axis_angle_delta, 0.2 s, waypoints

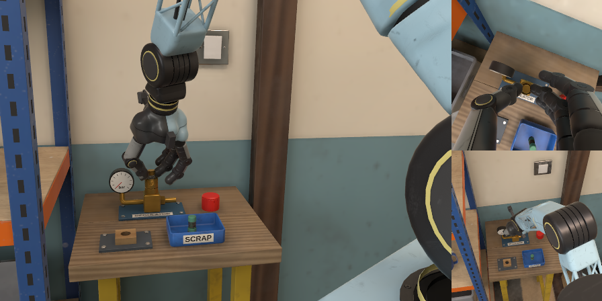R 794 -121 105, 45 -13 -88, -18 -98 5, 12, tips 0 -19 176, 30 32 178, 0 16 178, -30 31 178. Camera -7 376 398, 72 -65 -25, -66 -75 3

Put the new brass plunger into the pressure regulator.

position: 0.0 0.0 -0.1; rotation: -0.16 0.99 0.05 0.1; gripper: 0.0; thumb: 0.0 0.7 -0.2; index: 0.0 0.0 0.0; middle: 0.0 -1.2 -0.4; ring: 0.0 0.0 0.0
